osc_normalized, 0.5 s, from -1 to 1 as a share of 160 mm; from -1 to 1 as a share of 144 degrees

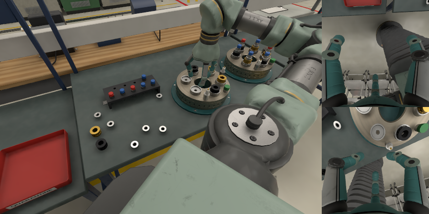R 243 -553 200, 0 0 -100, -100 -6 0, 59, tips 0 -38 147, 32 19 147, -33 19 146. L 356 127 364, 0 0 -100, 0 -100 0, 142, tips 0 82 147, 71 -41 147, -71 -41 147. Base. Head -53 49. Camera 71 -65 584, 40 -53 -75, -80 -60 0

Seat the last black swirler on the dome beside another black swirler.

[0.325, 0.628, -0.099, -0.001, -0.002, -0.095, 0.16, 0.000, 0.000, 0.000, 0.000, 0.000, 0.000, 0.000, 0.000, 0.000, 0.000, 0.000, 0.000, 0.000, 0.000, 0.000, -1.00, 0.000, 0.000, 0.000, 0.000, 0.000, 0.000, 0.000, 0.000, 0.000, 0.000, 0.000, 0.000, 0.000, 0.000]
